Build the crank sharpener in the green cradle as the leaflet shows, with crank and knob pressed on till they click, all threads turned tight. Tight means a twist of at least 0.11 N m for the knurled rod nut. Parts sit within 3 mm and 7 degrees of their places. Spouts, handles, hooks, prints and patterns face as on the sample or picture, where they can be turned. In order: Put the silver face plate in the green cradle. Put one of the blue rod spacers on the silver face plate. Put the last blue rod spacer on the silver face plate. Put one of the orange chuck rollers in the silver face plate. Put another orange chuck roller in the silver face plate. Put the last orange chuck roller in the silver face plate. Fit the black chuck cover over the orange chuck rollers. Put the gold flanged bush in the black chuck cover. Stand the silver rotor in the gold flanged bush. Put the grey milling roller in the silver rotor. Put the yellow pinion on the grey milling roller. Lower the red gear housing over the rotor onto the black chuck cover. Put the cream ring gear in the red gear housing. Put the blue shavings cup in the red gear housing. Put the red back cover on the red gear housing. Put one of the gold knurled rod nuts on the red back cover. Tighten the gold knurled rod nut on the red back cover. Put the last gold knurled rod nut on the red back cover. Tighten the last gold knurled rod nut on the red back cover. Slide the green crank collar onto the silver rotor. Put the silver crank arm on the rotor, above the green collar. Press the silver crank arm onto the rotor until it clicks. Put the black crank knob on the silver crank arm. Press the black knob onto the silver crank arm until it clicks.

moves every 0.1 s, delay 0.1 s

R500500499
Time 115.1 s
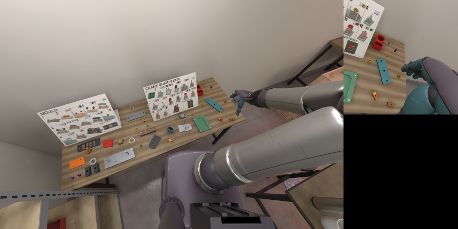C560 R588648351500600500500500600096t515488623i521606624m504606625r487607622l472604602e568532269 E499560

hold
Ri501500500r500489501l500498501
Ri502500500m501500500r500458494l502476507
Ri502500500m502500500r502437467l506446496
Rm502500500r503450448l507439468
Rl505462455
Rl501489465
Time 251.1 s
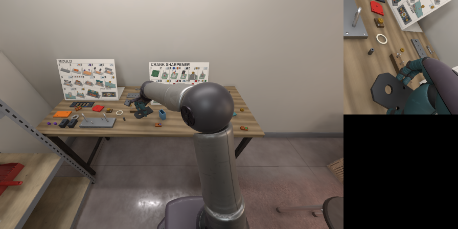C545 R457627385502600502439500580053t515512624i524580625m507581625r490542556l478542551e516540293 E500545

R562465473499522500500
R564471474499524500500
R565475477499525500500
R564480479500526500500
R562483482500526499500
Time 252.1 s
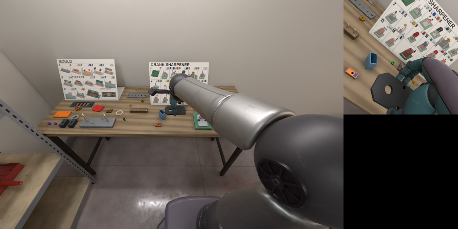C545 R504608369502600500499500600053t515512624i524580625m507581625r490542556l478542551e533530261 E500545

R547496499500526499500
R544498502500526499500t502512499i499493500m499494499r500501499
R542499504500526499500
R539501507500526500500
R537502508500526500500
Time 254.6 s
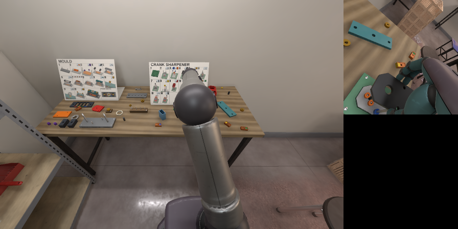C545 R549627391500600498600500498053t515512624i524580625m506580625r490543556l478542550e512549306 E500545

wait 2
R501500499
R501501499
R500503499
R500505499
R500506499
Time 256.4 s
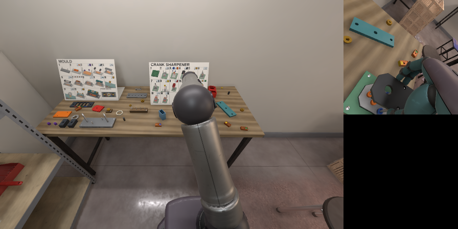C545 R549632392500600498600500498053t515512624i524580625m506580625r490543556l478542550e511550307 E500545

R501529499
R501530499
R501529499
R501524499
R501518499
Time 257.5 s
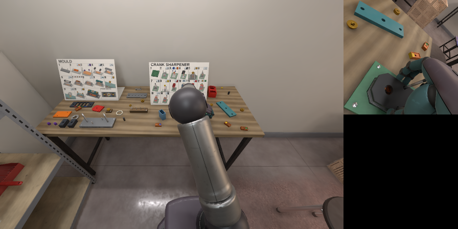C545 R549647392500600498600500498053t515512624i524580625m506580625r490543556l478542550e509555312 E500545

Rt499500500i500499500m500499500
Rt500498500i500502500m500502500
Rt500496500i500504500m500504500
Rt501494500i500508500m500508500r500499502l500499501
Rt501495500m500506500r500496503l501498505
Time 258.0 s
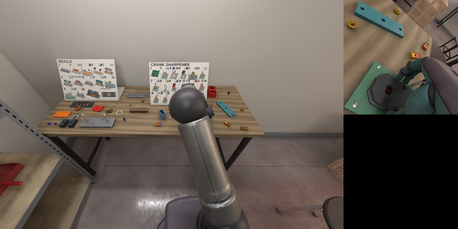C545 R549647392500600498600500498060t514508625i524583626m506583625r490543556l478542551e509555312 E500545

Rt500498500r500498506l500499504
Ri500501500r500499504l501498504
Rr500500503l500499504
Rr500500502l501499504
Rr500500502l500501503
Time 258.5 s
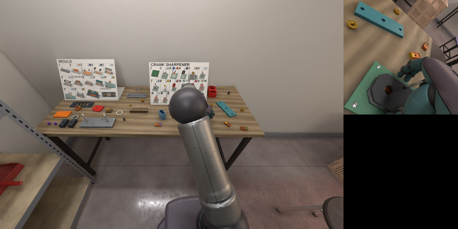C545 R549647392500600498600500498068t515505625i524589626m506588625r490540562l478539557e509555312 E500545

Rr500500502l500500502
R501495499r500500502l500500501
R501488499r500500502
R501479499r500500502
R500472499
R500471499
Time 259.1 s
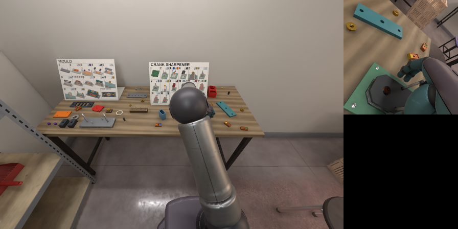C545 R549644392500600498600500498068t515505625i524589626m506588625r490540565l478539560e509554311 E500545

R500474499
R501481499
hold
hold
hold
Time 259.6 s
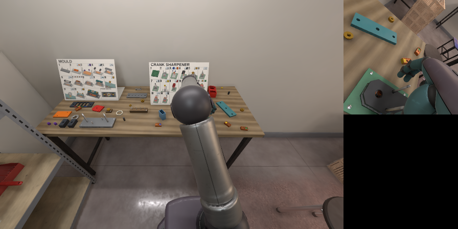C545 R549636392500600498600500498068t515505625i524589626m506588625r490540566l478539560e510551308 E500545

hold
hold
Rt500498500i499502500m500495499
Rt500493500i496508500m499478490
Rt500487499i493514499m499463472
Rt500486498i493514498m500464460
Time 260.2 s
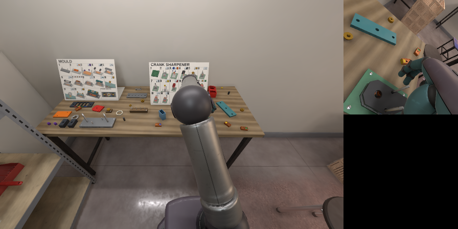C545 R549635392500600498600500498068t515501625i521594626m505573619r490540566l478539560e510551308 E500545

Rt500489498m501479462
hold
Rm501498490
hold
hold
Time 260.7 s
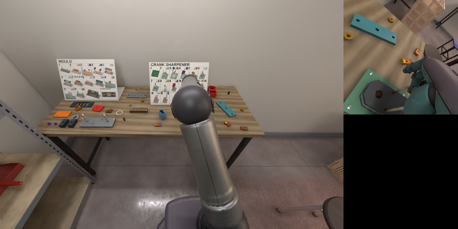C545 R549635392500600498600500498072t515487623i516606624m506544575r490540566l478539560e510551308 E500545

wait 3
R501487499t500517502i499490502
R501475499500499500500t500518502i499489502
R502463500500493500500t500516501i500487501
R504460502500486500500t500512500i500489500
R506463504500480500500t500513500i500490500
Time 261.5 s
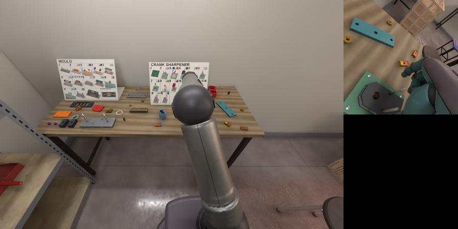C545 R549630392500600498600500500049t515504625i515594626m506543575r490540566l478539560e511550306 E500545

R509468506501477500500t500515500i500490500
R510476509501475500500t500511500i500490500
R512482511501474500500t500502500i500489500
R513487513501474500500t500501500i500495500
R515491514501474500500t500502500i500494500
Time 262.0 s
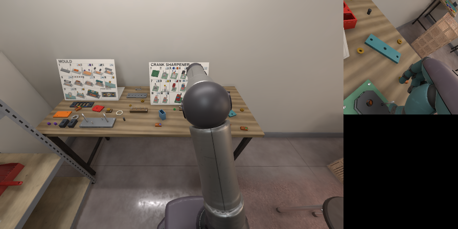C545 R552618395501600498596500530024t515521625i515577626m506543575r490540566l478539560e516543299 E500545

R515495515500474500500t501504499i501495499m500500499r500500499
R516497516501474500500t500502500i500497500r499500500
R516500518501475500500i500499500r500500501
R516502519501475500500r500500501
R516503520500475500500m500500501
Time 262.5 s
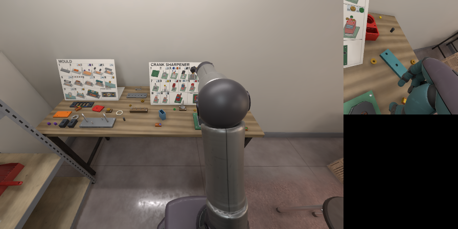C545 R557616401501600499579500561020t515523624i515571626m506543574r490540566l478539560e523541298 E500545

R516505520500474500500
R516507521501474501500
R517509521501474501500
R517511522501474501500
R517512523501474500500
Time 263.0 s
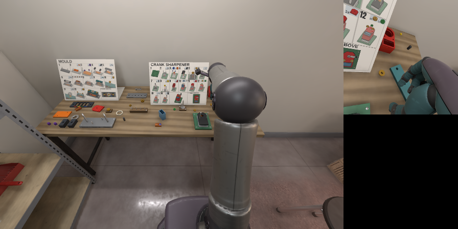C545 R563618409501600499554500584020t515523625i515571626m507543575r490540566l478539560e533542301 E500545

R516513523501474500500
R516515523501474500500
R516517523500475501500
R516519523500475501500
R515522523501475501500
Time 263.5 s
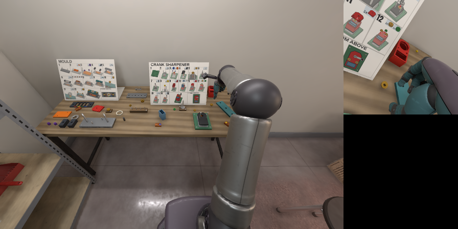C545 R569624419501600499522500598020t515523625i515571626m507543575r490540566l478539560e548547308 E500545

R514525522501474501500
R514529521501474501500
R513532520501474501500
R511537517501475500500
R508539513501477500500
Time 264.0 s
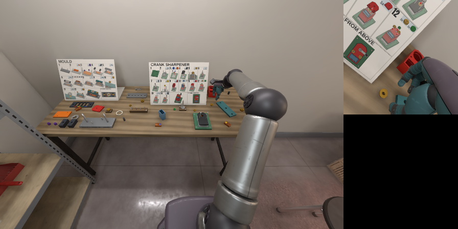C545 R575634428501600499487501599020t515523625i515571626m507543575r490540566l478539560e564561317 E500545

R505538508501482500500
R503532504500487500500
R501522501
R500511500
hold
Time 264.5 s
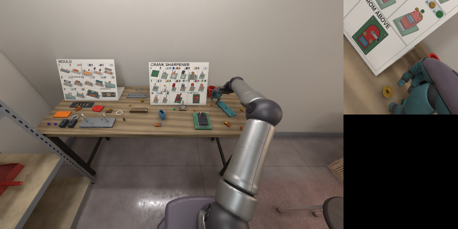C545 R577648431501600500464500593020t515523625i515571626m507543575r490540566l478539560e573574323 E500545

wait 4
R499499499
hold
hold
R494505500501500501500
R490511501
R489515501
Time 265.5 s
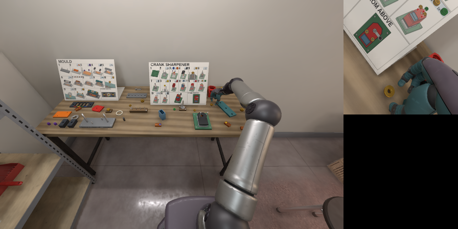C545 R577649431501600500464500593020t515523625i515571626m507543575r490540566l478539560e573575323 E500545

R493514500
R497510499500499500500
R499505499
hold
hold
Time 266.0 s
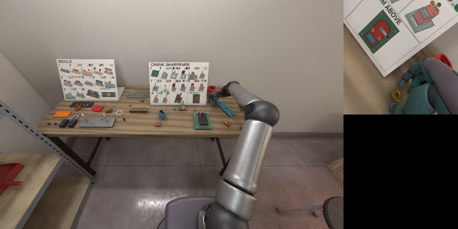C545 R574654432500600500463500593020t515523625i515571626m507543575r490540566l478539560e573576324 E500545

hold
Rt500506500i500494500
R501499499
Rt500506500i500494500
Rt500505500i500494500
Rt500505500i500494500
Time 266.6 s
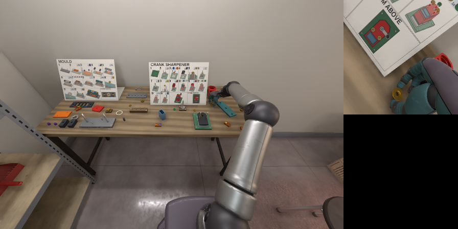C545 R574654432500600500463500593012t515528625i515566626m507543575r490540566l478539560e574577324 E500545

Rt500503499i500495499m500500499r500500499
Rt501508497i501492497m500500497r500500497l501501498
Rt501509497i501491497
Rt501511497i502490497m500500497r500500497l501500497
R499497499m500500497r500500497l500500498
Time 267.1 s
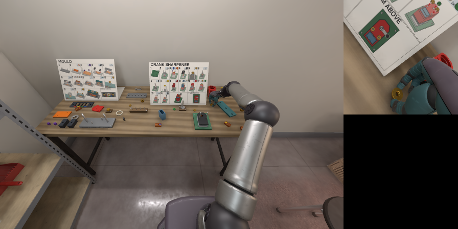C545 R574655432500600500463500593009t515529624i515563625m507543572r490540564l479540558e574577324 E500545

R499488499500498500500m500500497r500500497l500500498
R498476497500496500500m500500497r500500497l500500498
R494466493500490500500
R490461486500484500500m500500497r500501497l500501498
R484463480500479500500
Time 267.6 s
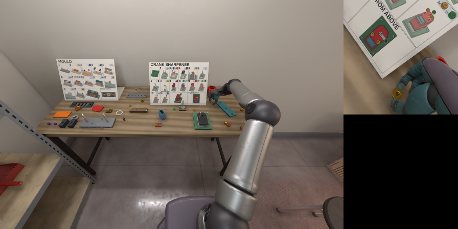C545 R574649431500600500459500591009t514530624i516563626m507544568r490540560l479540555e573575323 E500545

R481468474500477501500t502510498m500500497r500501498l500501498
R477474470500476501500
R475478468500476501500m500501498r500501498l500501498
R474483466500476500500
R474486466499476500500
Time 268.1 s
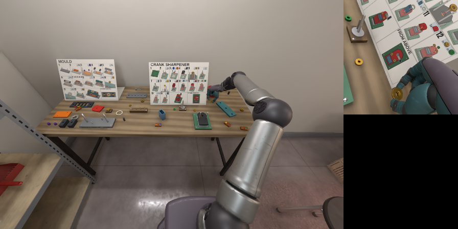C545 R566637422500600500434499575009t515530624i516563626m507544564r490541557l478541552e575569318 E500545

R475489465499476500500m500501499r499502499
R475492465499476501500
R476496465500476501500
R478500466500476501500
R479504468500475500500
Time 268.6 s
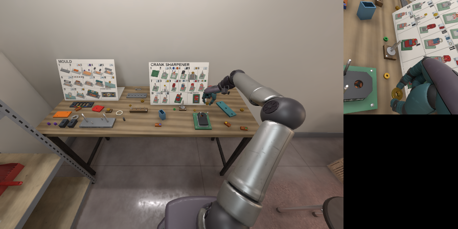C545 R556634409499600500414500550010t515530624i516563626m507545563r490543556l478542551e577564312 E500545

R481508470499476500500
R484514474499477500500
R487520479499479500500
R491523486500483500500
R495523491500488500500
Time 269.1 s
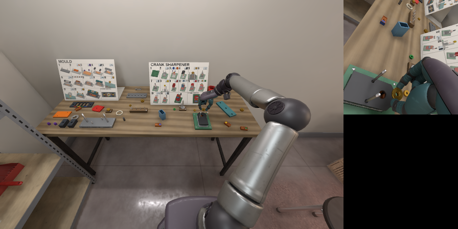C545 R549637398500600499402500521010t515530624i516563626m507545563r490543556l478542551e578564311 E500545

R498517496
R499509498
hold
hold
hold
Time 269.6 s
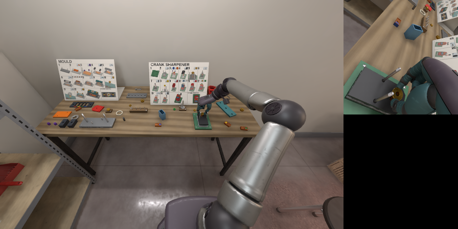C545 R548644396500600499401500510010t515530624i516563626m507545563r490543556l478542551e579567313 E500545

hold
R501500498499500500500
R502501498498500500500
R502502498
R501502498
R500502498
R500502499
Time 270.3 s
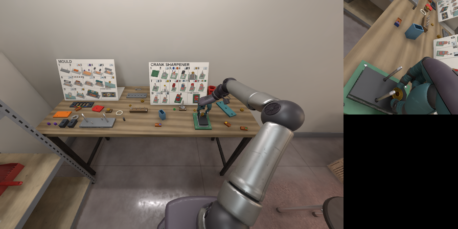C545 R548644396500600497401500510010t515530624i516563626m507545563r490543556l478542551e579568314 E500545

R500503499
R500503499
hold
hold
hold
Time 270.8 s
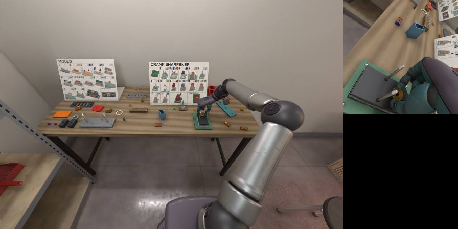C545 R548646396500600497401500510010t515530624i516563626m507545563r490543556l478542551e579568314 E500545

Rt501505499i500495499
Rt500499500i500499500
Rt500498500i500502500
Rt500496500i500504500
Rt500496500i500505500
